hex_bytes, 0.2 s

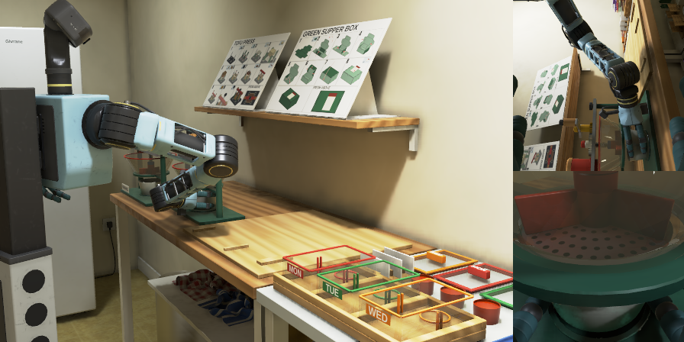R -194 394 1841, 41 20 89, 91 0 -42, 89, tips 19 -52 132, 19 52 132, -19 45 131, -19 -45 131. L -612 293 1710, 87 -3 -49, 4 100 0, 112, tips 19 66 131, 19 -66 131, -19 -66 131, -19 66 131. Base. Camera 448, 0 16 99, 100 1 0

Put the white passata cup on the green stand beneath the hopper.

7E87ED80280381380A571800800800800800800800800800800800800800800800800800800000800800800800800800800800800800800800800800800
